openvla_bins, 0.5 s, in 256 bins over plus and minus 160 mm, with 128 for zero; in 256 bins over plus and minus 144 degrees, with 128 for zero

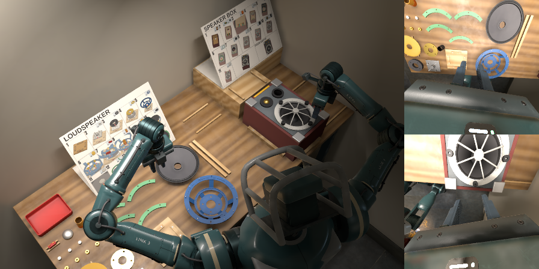R 450 -93 1513, 1 58 81, 48 -72 50, 47. L -150 107 1307, 0 58 81, 83 -46 33, 26. Base. Camera 1430, 0 -59 -81

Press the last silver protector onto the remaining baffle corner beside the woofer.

71 159 64 128 118 114 109 128 128 128 128 128 128 60 128 128 128
